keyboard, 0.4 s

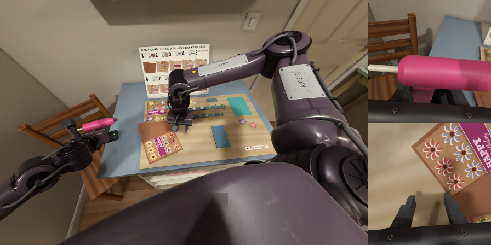R -17 541 334, 0 100 0, -99 0 12, 47. L -372 463 285, -29 55 78, 94 0 35, 47. Base. Head -23 55. Camera 599, 0 82 57, 100 0 0

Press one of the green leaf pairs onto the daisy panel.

R> d55 r3 w41 e16 L> x1
